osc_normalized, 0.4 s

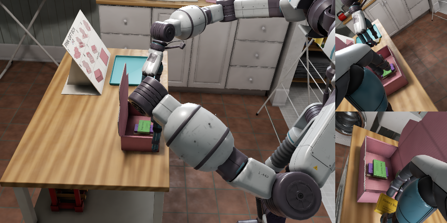R 655 -167 961, 0 0 -100, 48 88 0, 36, tips 22 27 153, 30 83 154, 6 84 154. L 633 223 1049, 0 0 -100, 5 100 0, 119, tips 21 14 152, 30 -129 154, 6 -130 155. Base. Camera 647 1052 1772, -4 -79 -61, -100 1 6

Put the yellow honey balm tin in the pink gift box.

[0.089, 0.557, -0.001, -0.002, 0.003, 0.425, 0.65, 0.000, 0.000, 0.000, 0.000, 0.000, 0.000, 0.000, 0.000, 0.000, 0.000, 0.000, 0.000, 0.000, 0.000, 0.000, -1.00, 0.000, 0.000, 0.000, 0.000, 0.000, 0.000, 0.000, 0.000, 0.000, 0.000, 0.000, 0.000]
